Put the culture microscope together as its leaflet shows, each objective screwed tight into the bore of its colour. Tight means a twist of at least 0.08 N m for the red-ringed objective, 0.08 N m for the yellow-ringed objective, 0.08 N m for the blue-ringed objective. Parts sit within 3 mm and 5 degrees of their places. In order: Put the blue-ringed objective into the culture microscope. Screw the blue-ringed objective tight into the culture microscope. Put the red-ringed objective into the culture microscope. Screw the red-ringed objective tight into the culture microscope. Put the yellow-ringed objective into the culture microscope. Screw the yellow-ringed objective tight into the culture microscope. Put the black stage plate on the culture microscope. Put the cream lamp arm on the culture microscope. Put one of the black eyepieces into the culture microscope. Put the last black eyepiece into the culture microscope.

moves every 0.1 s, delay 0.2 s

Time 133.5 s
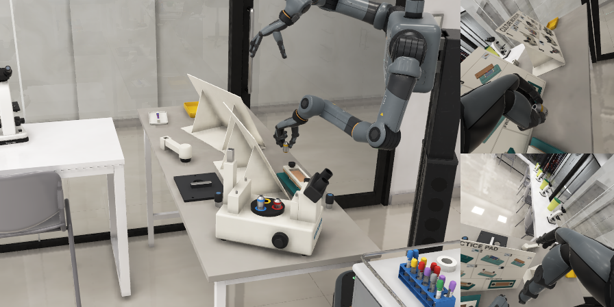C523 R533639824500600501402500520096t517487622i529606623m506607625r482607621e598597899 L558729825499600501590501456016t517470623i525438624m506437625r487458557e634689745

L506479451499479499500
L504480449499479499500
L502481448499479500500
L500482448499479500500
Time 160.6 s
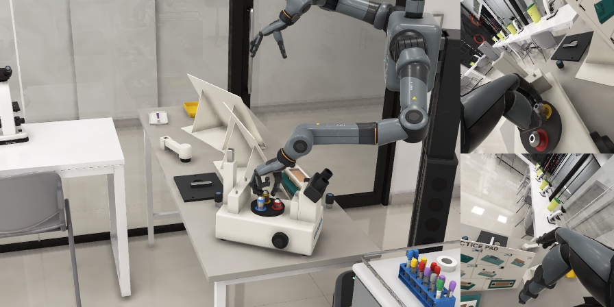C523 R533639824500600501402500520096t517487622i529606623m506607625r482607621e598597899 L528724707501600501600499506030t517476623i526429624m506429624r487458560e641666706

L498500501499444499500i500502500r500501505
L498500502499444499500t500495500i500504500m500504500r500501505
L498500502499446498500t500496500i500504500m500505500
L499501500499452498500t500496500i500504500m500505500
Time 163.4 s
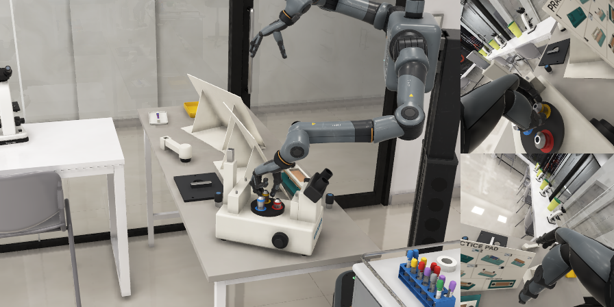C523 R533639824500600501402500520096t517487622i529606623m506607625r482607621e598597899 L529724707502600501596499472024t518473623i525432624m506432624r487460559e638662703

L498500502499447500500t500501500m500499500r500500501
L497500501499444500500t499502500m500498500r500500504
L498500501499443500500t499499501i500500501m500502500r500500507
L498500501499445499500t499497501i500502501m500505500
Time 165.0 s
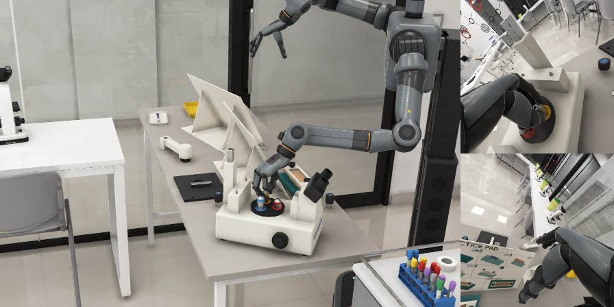C523 R533639824500600501402500520096t517487622i529606623m506607625r482607621e598597899 L528724708501600500596499529015t518468623i525437623m506436624r487460561e641675715

L501500498501549501500r500499497
L501500498501547501500m500510496
L500500498501548501500
L499499498501545501500t500490497i500504499m500506497
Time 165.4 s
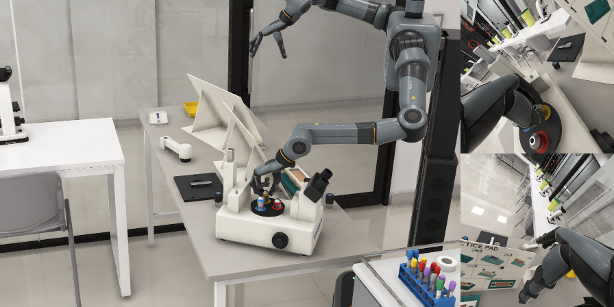C523 R533639824500600501402500520096t517487622i529606623m506607625r482607621e598597899 L528724707501600499590499457015t517468623i525437623m506435624r487459557e636659702

L499499499501534501500t500498500i500501500m500502500r500500501
L499499499501520500500t500501500i500499500m500499500
L500499500500502500500t499502500i500499500m500498500
L500499500500484500500i500499500m500497500
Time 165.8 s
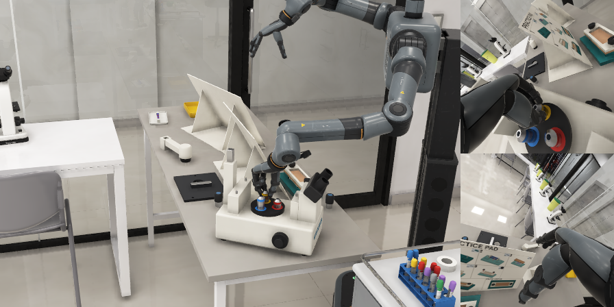C523 R533639824500600501402500520096t517487622i529606623m506607625r482607621e598597899 L528724707500600500558500419017t519469623i525436624m506435624r487459558e624657704

L501500500500467499500t499502500i500498500m500497500
L501500501500456499500t499503500i500497500m500497500e536514500
L501500501500453500500i500497500e534523509
L499499501500452500500t499500500m500501500r500501504
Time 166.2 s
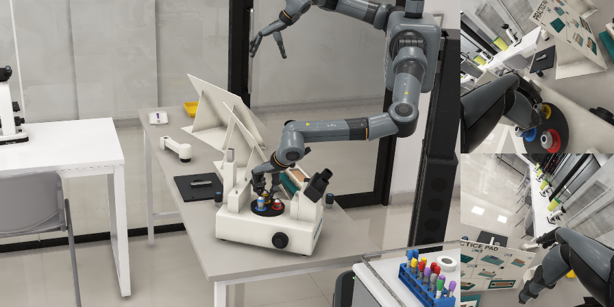C523 R533639824500600501402500520096t517487622i529606623m506607625r482607621e598597899 L529724707502600500587499450023t518472623i525433624m506432624r487459558e634659702

L498499501499451500500t499496500i500502500m500504500r500501509e517532525
L498500502499450500500
L499500501499458501500m500504500r500500505
L499499501499472500500t500501500i500503500m500504500
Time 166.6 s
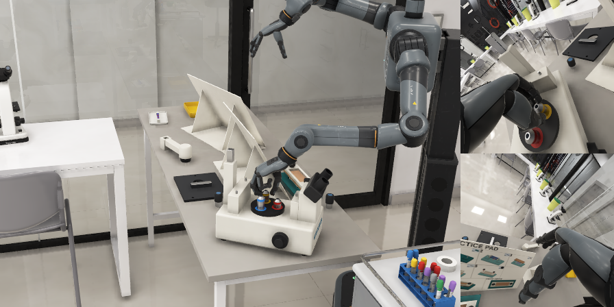C523 R533639824500600501402500520096t517487622i529606623m506607625r482607621e598597899 L528724707501600501598499520020t517471623i525433624m506434624r487460565e642672712

L499500501499490500500
L500501500499507500500i500503501m500499500
L501501500500526500500i500503501m500499500
L502501500500542500500t501494499i500501500m500503499
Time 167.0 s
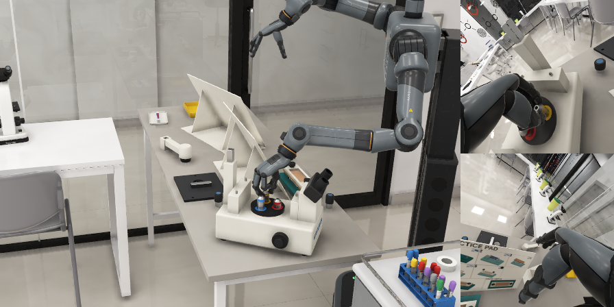C523 R533639824500600501402500520096t517487622i529606623m506607625r482607621e598597899 L528724707500600500593500538019t516472623i525436624m506437625r487460567e641676717

L502501499500549500500t502485496i500505498m500509497r500500497
L502500499500548500500t503476492i499510496m500513495
L501500499501547500500t502478492i499512496r500500497e477473484
L501499500501547500500t500479492i499513495m500512495r500500497
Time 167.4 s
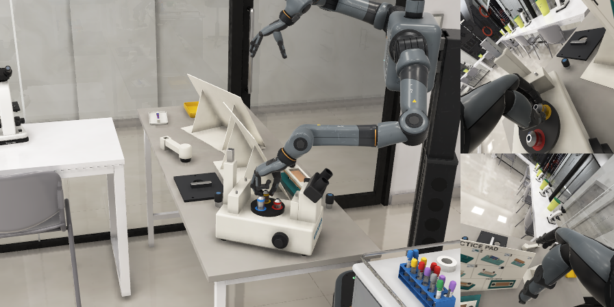C523 R533639824500600501402500520096t517487622i529606623m506607625r482607621e598597899 L528724707501600499594499466014t520467623i525435625m506437624r487460564e638662703

L501498501501545501500t498480493r500500497
L501498502502533501500t497481493r500500497
L502498503502520500500t494482493i499514496m500510496r500500497
L503497504500510500500t495482493m500508496
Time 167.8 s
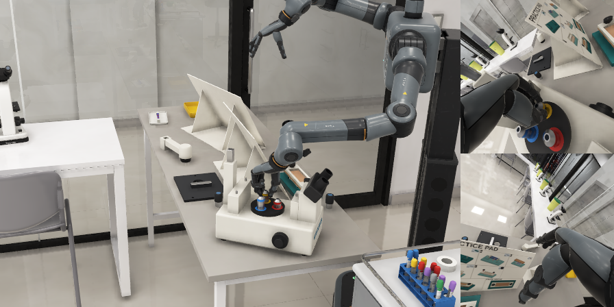C523 R533639824500600501402500520096t517487622i529606623m506607625r482607621e598597899 L528725706500600500565500424013t522467623i525435624m506440624r487460561e626657703

Lt494483494i499513496m500507497r500499497
Lt493484494m500506497
Li499513496m500505497
Lt496489497i499509498m500504498
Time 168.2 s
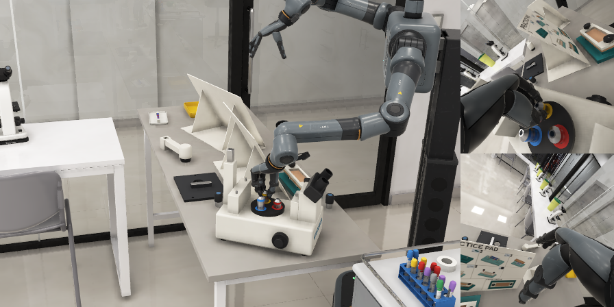C523 R533639824500600501402500520096t517487622i529606623m506607625r482607621e598597899 L528724706500600500559500419014t520468623i525434625m506441624r487459558e624657704

L503497504t504497500i500502500m500501500
L503496504t506501500i500499500m500499500r500500501
L504496504t506501500i500498500m500498500
Lt504501500i500498500m500497500
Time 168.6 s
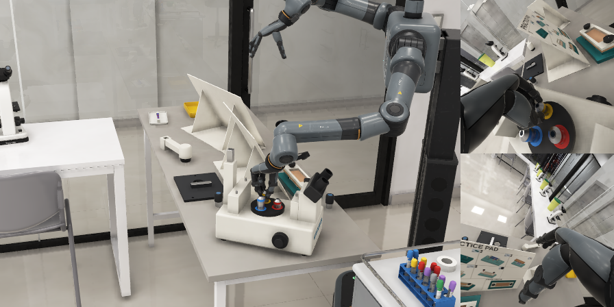C523 R533639824500600501402500520096t517487622i529606623m506607625r482607621e598597899 L528724706500600500558500419017t517470623i525433625m506439624r487459558e623657704

L502497502t502501500i500497500
L501494500t500506500i501494500m500493500r500501502
L500484500t498510500i501494500m500489499r500501505
L501474500t498504500i500500499m500494500r500501505
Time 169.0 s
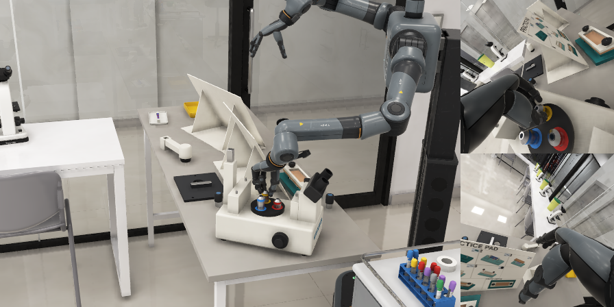C523 R533639824500600501402500520096t517487622i529606623m506607625r482607621e598597899 L528722707500600500558500418026t520474623i526429625m506434625r487459559e624657703

L501465502t498506500i500497500m500494500r500500505
L503460507t498506500i500495500m500494500
L505457517r500500503
L508459528
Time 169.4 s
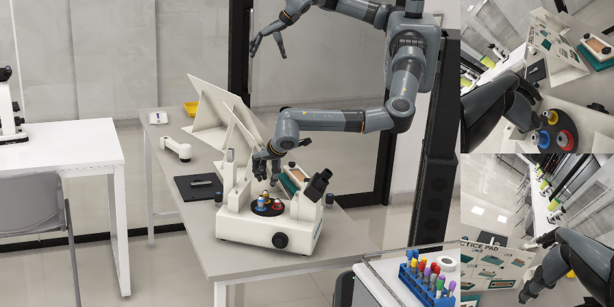C523 R533639824500600501402500520096t517487622i529606623m506607625r482607621e598597899 L529708708500600500558500419038t518480623i526426625m506426624r487460565e627652700

L511464537i500499500m500499500
L512470542
L512474544
L512477546501499499500e505492496
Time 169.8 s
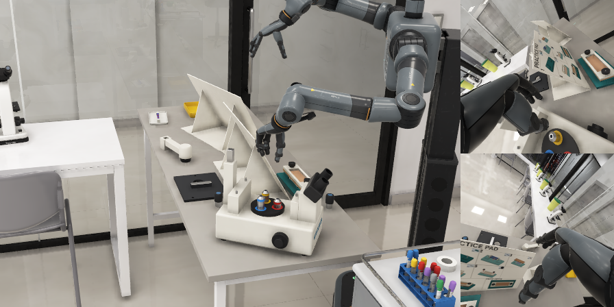C523 R533639824500600501402500520096t517487622i529606623m506607625r482607621e598597899 L533691725500600500558500419045t517484623i526422625m506422624r487460567e633647696

L512481545
L512486541
L508490531
L505494520
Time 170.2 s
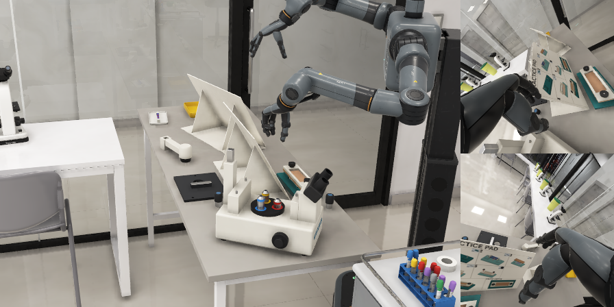C523 R533639824500600501402500520096t517487622i529606623m506607625r482607621e598597899 L538684744500600500559500419045t517484623i526422625m506422624r487460567e634644695

L502497509
hold
hold
hold
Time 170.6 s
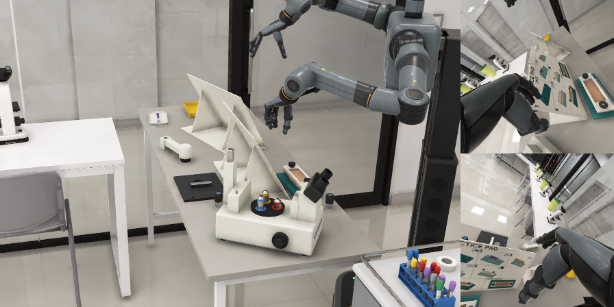C523 R533639824500600501402500520096t517487622i529606623m506607625r482607621e598597899 L539683748500600500559500419045t517484623i526422625m506422624r487460567e634644695

hold
L501501500
hold
hold
hold
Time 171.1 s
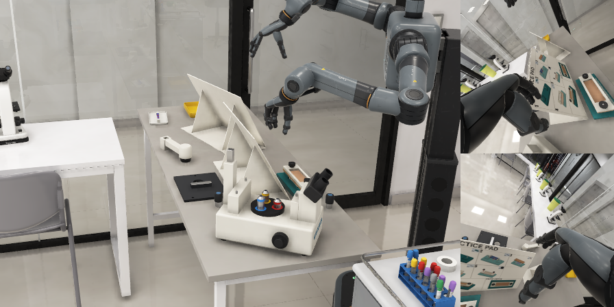C523 R533639824500600501402500520096t517487622i529606623m506607625r482607621e598597899 L539683748500600501559500419045t517484623i526422625m506422624r487460567e634644695

R500497500 L500497500
R500490500e500491500 L500490500e499489499
R500482500e500483500 L500482500e499481499
R501478500e500479500 L500478500e500479500
R501481501e500480501 L501480501e500480501
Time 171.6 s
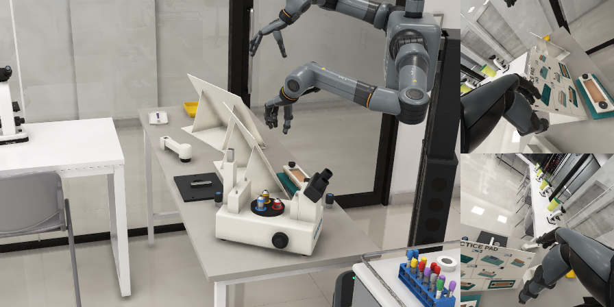C523 R533634824500600501402500520096t517487622i529606623m506607625r482607621e598594899 L539679747500600501559500419045t517484623i526422625m506422624r487460567e634640694

R501487500e500485501 L501487500e500485500
L500496500
hold
hold
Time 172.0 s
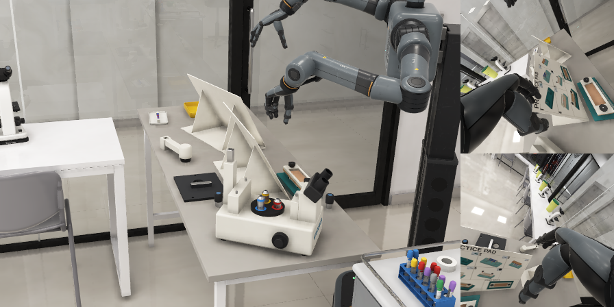C523 R534629824500600501402500520096t517487622i529606623m506607625r482607621e598587899 L540673748500600500559500419045t517484623i526422625m506422624r487460567e634634695

hold
hold
B502500500
B511500498
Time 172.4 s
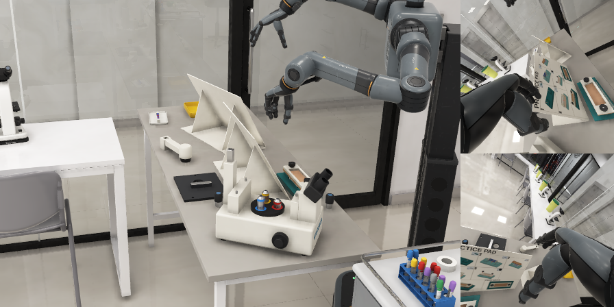C523 R533629824500600501402500520096t517487622i529606623m506607625r482607621e598588899 L539673748500600501559500419045t517484623i526422625m506422624r487460567e634634695

B524500496
B537500491
B547499486
B554499484
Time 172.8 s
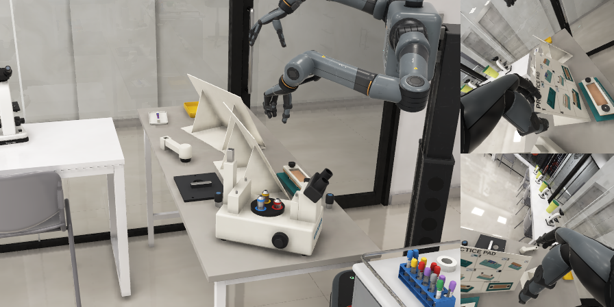C523 R526628825499600501402499520096t517487622i529606623m506607625r482607621e589587900 L532673749500600501559501419045t517484623i526422625m506422624r487460567e625634696

B556499486
R500500502 B553499488
B547499489
B538499491
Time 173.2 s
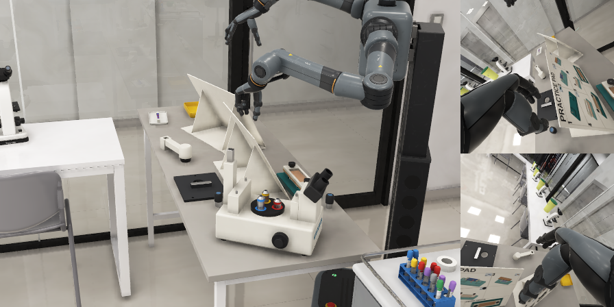C523 R503629835501600501403500523096t517487622i529606623m506607625r482607621e569588908 L507674758501600500556500417045t517484623i526422625m506422624r487460567e598634703

B525499494
B511499498
B502499504
B500499513
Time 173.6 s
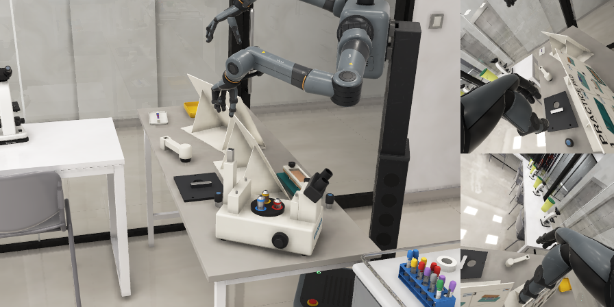C523 R489630842501600501403501525096t517487622i529606623m506607625r482607621e560588912 L491674765501600500554500416045t517484623i526422625m506422624r487460567e584634706

B500499521
R500500498 L500500498 B500499529
B500499536
B501499542
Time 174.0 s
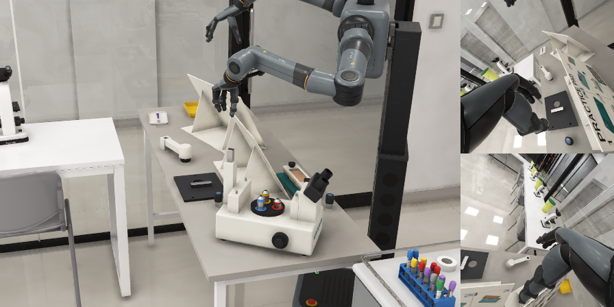C523 R491628836500600501402500522096t517487622i529606623m506607625r482607621e556588909 L496673759500600500557500418045t517484623i526422625m506422624r487460567e590634704

R500500499 B501499548
B501499554
L503499499 B501499560
R502499499 B501499565
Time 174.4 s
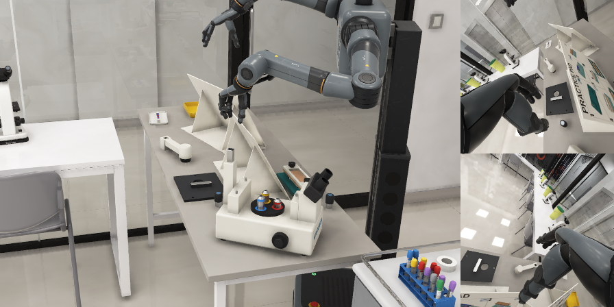C523 R489629817500600501400500509096t517487622i529606623m506607625r482607621e544588897 L504673742501600501567500426045t517484623i526422625m506422624r487460567e607634699

B501499570
B501499574
R500500499 B501499578
L501499500 B502499581
